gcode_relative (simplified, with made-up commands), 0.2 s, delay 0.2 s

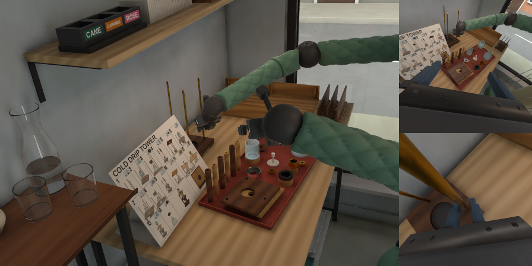R 1076 -129 86, 40 -50 -77, -78 -63 0, 24. L 763 486 432, 25 -83 -50, -96 -29 0, 110. Camera 709 1385 927, 21 -85 -49, -98 -20 -9

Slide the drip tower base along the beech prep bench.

T1 G91 G1 X-0.3 Y-0.4 Z-0.1 A-0.3 B-0.2 C-0.7 S0.0
T2 G91 G1 X0.1 Y-0.3 Z0.0
